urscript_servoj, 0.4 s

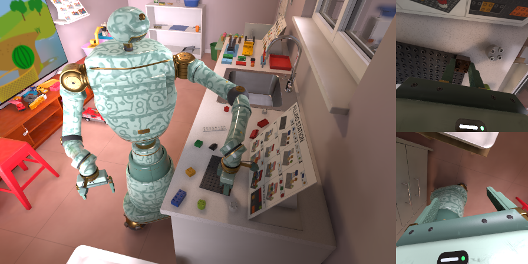R joints 10 20 -15 117 142 149 143, 361 -242 335, 0 0 -100, 0 -100 0, 110. L joints 86 37 -87 70 114 -100 118, 580 275 458, 1 0 -100, 81 -59 1, 31. Torso joints 348. Base. Camera 1058 -5 1196, -73 23 -64, 29 96 1
servoj([0.1713, 0.3569, -0.2638, 2.0357, 2.4765, 2.5936, 2.5031]) # right
rq_move(0) # right
servoj([1.4955, 0.6442, -1.5179, 1.2160, 1.9846, -1.7504, 2.0581]) # left
rq_move(184) # left
set_torso([0.348])
set_base([0.000, 0.000, 0.0000])

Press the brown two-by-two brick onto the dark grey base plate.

servoj([0.1731, 0.3582, -0.2649, 2.0359, 2.4764, 2.5955, 2.5030]) # right
servoj([1.4969, 0.6429, -1.5194, 1.2140, 1.9942, -1.7580, 2.0606]) # left
rq_move(159) # left
